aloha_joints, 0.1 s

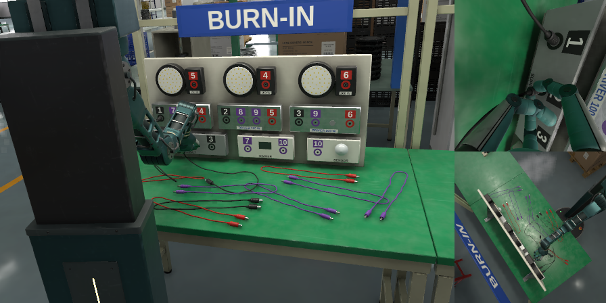R joints 11 31 75 20 -99 8, 670 -50 68, 75 6 -66, 62 -40 67, 22, tips 0 30 106, 13 8 149, -12 7 148. Torso joints 665. Base. Camera -819 -360 676, 92 9 -39, 7 -100 -7
[0.195, 0.548, 1.311, 0.342, -1.725, 0.142, 0.15, 0.000, 0.030, 0.106, 0.013, 0.008, 0.149, -0.012, 0.007, 0.148, 0.665, 0.000, 0.000, 0.000]

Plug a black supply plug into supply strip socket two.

[0.194, 0.558, 1.294, 0.341, -1.719, 0.142, 0.05, 0.000, 0.030, 0.106, -0.008, -0.004, 0.135, 0.009, -0.005, 0.134, 0.665, 0.000, 0.000, 0.000]
